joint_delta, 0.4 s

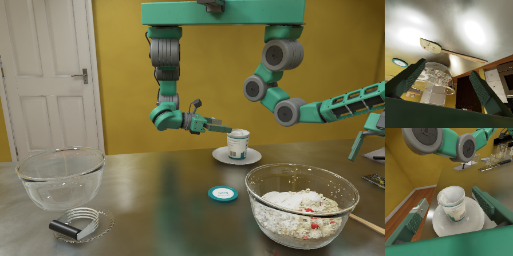R joints -19 -59 39 119 129 -132 145, 85 36 147, -52 83 -19, 85 53 0, 104. L joints 61 -34 84 67 147 160 28, 305 513 142, 43 -33 -84, 62 79 0, 104. Torso joints 416. Base. Camera 1222 274 488, -91 -29 -29, -31 95 0

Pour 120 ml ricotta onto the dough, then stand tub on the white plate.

done
